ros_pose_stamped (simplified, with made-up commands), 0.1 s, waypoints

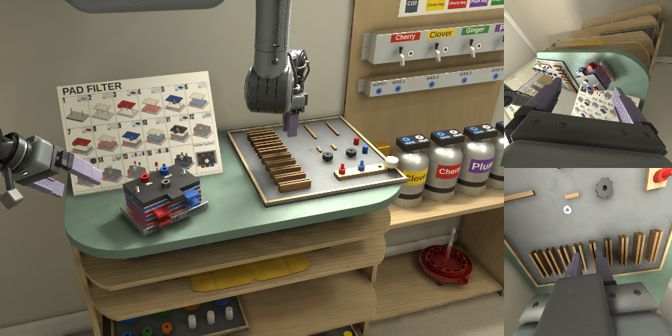R 305 -332 104, 0 1 -100, -99 -16 0, 28. L -139 175 244, 41 -54 -73, 35 84 -43, 94. Base. Camera -953 -77 735, 85 -9 -51, -12 -99 -1
right_pose: {position: {x: 0.3050, y: -0.3320, z: 0.1042}, orientation: {x: -0.762, y: 0.648, z: 0.003, w: 0.001}}
right_gripper: {position: 0.0276}
left_pose: {position: {x: -0.1388, y: 0.1753, z: 0.2437}, orientation: {x: 0.115, y: 0.923, z: -0.263, w: 0.255}}
left_gripper: {position: 0.0940}
base: {forward: 0.0000, left: 0.0000, turn_left: 0.000}

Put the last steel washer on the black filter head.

right_pose: {position: {x: 0.3475, y: -0.3975, z: 0.0642}, orientation: {x: -0.735, y: 0.678, z: 0.001, w: 0.001}}
left_pose: {position: {x: -0.1390, y: 0.1755, z: 0.2439}, orientation: {x: 0.114, y: 0.926, z: -0.261, w: 0.249}}
base: {forward: 0.0002, left: 0.0001, turn_left: 0.000}
